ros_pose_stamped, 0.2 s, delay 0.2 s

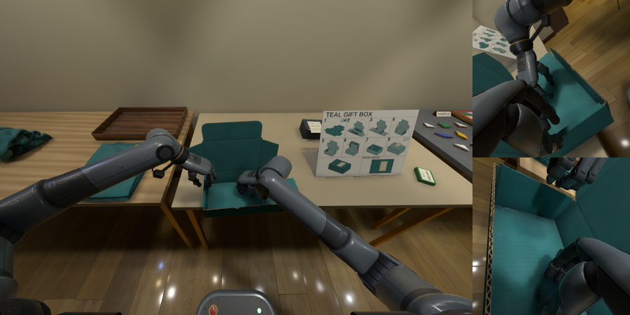R 497 -47 800, -3 -5 -100, 57 82 -6, 29, tips 17 24 123, 25 68 124, 6 71 124, -15 70 121. L 481 124 888, 0 4 -100, -9 100 4, 14, tips 16 -31 124, 25 -62 125, 6 -62 124, -14 -62 121. Base. Head 0 45. Camera 129 0 1380, 71 0 -71, 0 -100 0
right_pose: {position: {x: 0.4968, y: -0.0473, z: 0.7997}, orientation: {x: -0.297, y: -0.955, z: 0.027, w: 0.005}}
right_gripper: {position: 0.0295}
right_thumb: {thumb_x: 0.0168, thumb_y: 0.0237, thumb_z: 0.1235}
right_index: {index_x: 0.0255, index_y: 0.0681, index_z: 0.1241}
right_middle: {middle_x: 0.0056, middle_y: 0.0711, middle_z: 0.1243}
right_ring: {ring_x: -0.0147, ring_y: 0.0701, ring_z: 0.1208}
left_pose: {position: {x: 0.4814, y: 0.1239, z: 0.8884}, orientation: {x: -0.044, y: 0.999, z: 0.019, w: 0.002}}
left_gripper: {position: 0.0144}
left_thumb: {thumb_x: 0.0162, thumb_y: -0.0312, thumb_z: 0.1235}
left_index: {index_x: 0.0248, index_y: -0.0618, index_z: 0.1250}
left_middle: {middle_x: 0.0056, middle_y: -0.0622, middle_z: 0.1244}
left_ring: {ring_x: -0.0139, ring_y: -0.0620, ring_z: 0.1211}
base: {forward: 0.0000, left: 0.0000, turn_left: 0.000}
head: {pan: -0.001, tilt: 0.786}

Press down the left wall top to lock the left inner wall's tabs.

right_pose: {position: {x: 0.4972, y: -0.0489, z: 0.7904}, orientation: {x: -0.299, y: -0.954, z: 0.036, w: 0.008}}
right_gripper: {position: 0.0367}
right_thumb: {thumb_x: 0.0169, thumb_y: 0.0235, thumb_z: 0.1235}
right_index: {index_x: 0.0265, index_y: 0.0816, index_z: 0.1260}
right_middle: {middle_x: 0.0056, middle_y: 0.0718, middle_z: 0.1249}
left_pose: {position: {x: 0.4832, y: 0.1240, z: 0.8873}, orientation: {x: -0.044, y: 0.999, z: 0.019, w: 0.001}}
left_gripper: {position: 0.0000}
left_thumb: {thumb_x: 0.0167, thumb_y: -0.0395, thumb_z: 0.1238}
left_index: {index_x: 0.0240, index_y: -0.0529, index_z: 0.1248}
left_middle: {middle_x: 0.0056, middle_y: -0.0534, middle_z: 0.1249}
left_ring: {ring_x: -0.0136, ring_y: -0.0536, ring_z: 0.1209}
